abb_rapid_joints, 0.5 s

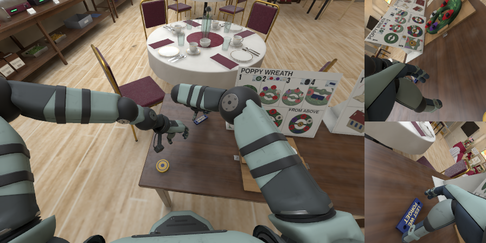R joints 106 -9 40 57 72 -9 31, 611 -125 43, 1 1 -100, 56 -83 0, 81, tips 13 -11 103, 20 89 104, 6 89 105, -8 34 55. L joints 122 25 52 117 23 1 -63, 438 0 98, 1 -1 -100, -43 90 -1, 50, tips 12 -8 105, 20 -70 105, 6 -71 105, -8 -34 56. Torso joints 677. Base. Camera 131 -3 604, 62 -3 -79, -5 -100 0
T_ROB_R: MoveAbsJ [105.6,-9.2,40.2,57.3,72.3,-8.6,31.1], vmax, fine, tool0;
T_ROB_R: g_MoveTo 80.6;
T_ROB_R: Set_thumb [12.5,-10.7,103.2];
T_ROB_R: Set_index [20.2,89.3,104.3];
T_ROB_R: Set_middle [5.7,89.2,104.8];
T_ROB_R: Set_ring [-8.1,34.2,55.1];
T_ROB_L: MoveAbsJ [122.0,24.7,52.1,117.2,22.7,1.1,-63.0], vmax, fine, tool0;
T_ROB_L: g_MoveTo 49.7;
T_ROB_L: Set_thumb [12.3,-8.1,104.7];
T_ROB_L: Set_index [19.9,-70.1,105.2];
T_ROB_L: Set_middle [5.7,-70.8,105.3];
T_ROB_L: Set_ring [-8.1,-33.6,55.7];
Set_torso [677.1];
Set_base [0.0,0.0,0.0];

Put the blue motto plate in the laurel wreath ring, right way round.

T_ROB_R: MoveAbsJ [102.2,-9.0,38.9,57.2,69.7,-6.3,31.8], vmax, fine, tool0;
T_ROB_R: g_MoveTo 77.5;
T_ROB_R: Set_thumb [12.5,-5.6,104.2];
T_ROB_R: Set_index [20.2,84.3,105.3];
T_ROB_R: Set_middle [5.7,83.2,104.8];
T_ROB_R: Set_ring [-8.1,34.0,54.7];
T_ROB_L: g_MoveTo 50.0;
T_ROB_L: Set_thumb [12.4,-7.5,104.2];
T_ROB_L: Set_index [20.2,-70.1,105.5];
T_ROB_L: Set_middle [5.6,-70.8,105.3];
T_ROB_L: Set_ring [-8.1,-33.7,54.9];
Set_base [-0.1,-0.1,0.0];
